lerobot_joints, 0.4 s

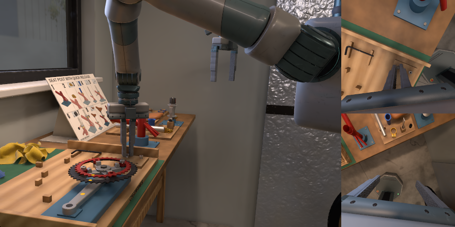R joints 111 32 -91 113 -69 93 -99, 510 -113 1087, 0 0 -100, 0 -100 0, 128. L joints -57 140 24 108 107 -44 19, 560 357 847, 0 0 -100, -46 -89 0, 12. Torso joints 669. Camera -173 958 1158, 66 -73 -18, -73 -68 4
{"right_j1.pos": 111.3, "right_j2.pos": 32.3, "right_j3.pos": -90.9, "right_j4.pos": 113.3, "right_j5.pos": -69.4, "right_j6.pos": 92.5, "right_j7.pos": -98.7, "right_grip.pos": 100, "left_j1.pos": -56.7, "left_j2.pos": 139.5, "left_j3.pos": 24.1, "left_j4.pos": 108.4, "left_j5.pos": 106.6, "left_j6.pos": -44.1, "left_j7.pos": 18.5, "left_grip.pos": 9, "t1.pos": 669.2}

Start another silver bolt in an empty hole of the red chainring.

{"right_j1.pos": 111.3, "right_j2.pos": 32.3, "right_j3.pos": -90.9, "right_j4.pos": 113.3, "right_j5.pos": -69.4, "right_j6.pos": 92.5, "right_j7.pos": -98.7, "right_grip.pos": 100, "left_j1.pos": -55.8, "left_j2.pos": 139.3, "left_j3.pos": 24.2, "left_j4.pos": 108.7, "left_j5.pos": 107.1, "left_j6.pos": -44.8, "left_j7.pos": 18.3, "left_grip.pos": 0, "t1.pos": 669.2}
